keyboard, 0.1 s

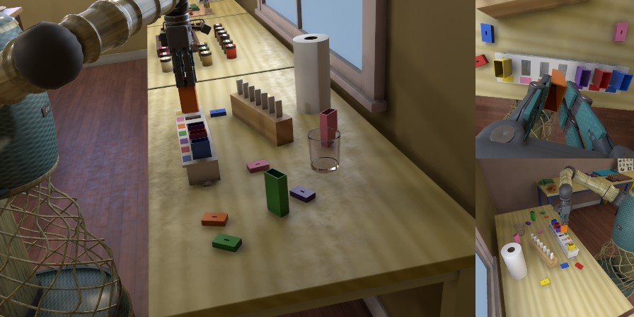R -185 394 1300, -1 100 0, -2 0 -100, 24. Camera 604, -5 45 89, 99 11 0

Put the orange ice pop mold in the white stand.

> f13 w9 q3 x5
